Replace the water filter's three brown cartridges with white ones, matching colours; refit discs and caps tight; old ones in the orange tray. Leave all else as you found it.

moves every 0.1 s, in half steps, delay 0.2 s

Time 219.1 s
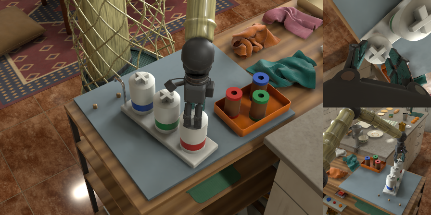C547 R518741460500600500520500598060e521616559

R500462502500500500514
R498442504500498500500
R495428510500492500518e502452524
R490426521500478500500
R485436535500462500515
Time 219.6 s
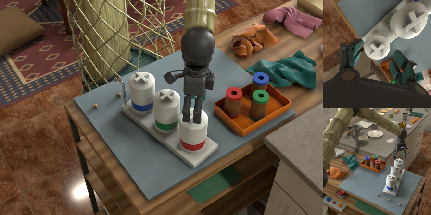C547 R518730460500600500517500598092e521608562

R478448548500448500500
R474460552500444500506
R477472542502454500500
R486484529502468502500
R495494514
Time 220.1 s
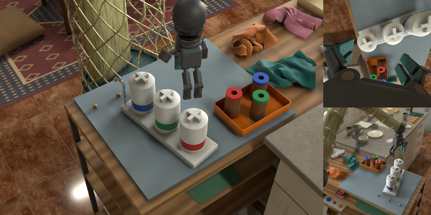C547 R512717471501600500475501597111e516588569

Re504502504
R500500500
R498500500500500500500
hold
hold
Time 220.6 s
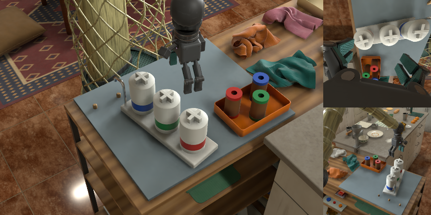C547 R511716473500600500469500595111e516587570

hold
hold
hold
hold
hold
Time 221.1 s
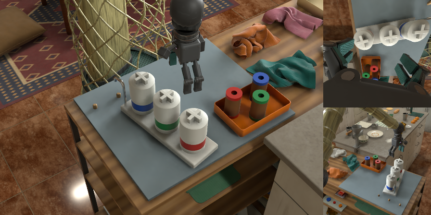C547 R511716473500600500469500595111e516587570

hold
hold
hold
hold
hold
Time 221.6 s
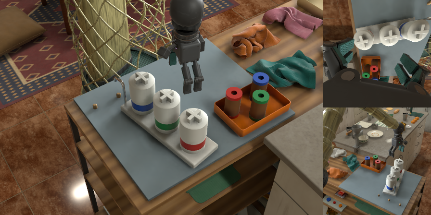C547 R511716473500600500469500595111e516587570

done
